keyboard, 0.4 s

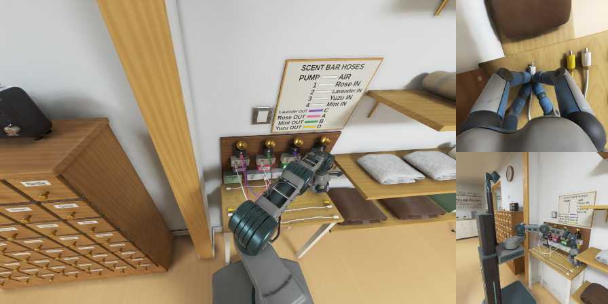R 535 788 561, 22 98 0, -79 18 -59, 10, tips 0 -17 157, 17 0 157, 0 12 158, -13 0 158. Base. Camera 809, 0 66 75, 100 0 0

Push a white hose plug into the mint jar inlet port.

> x10 middle 0 -1 0 ring 1 0 0
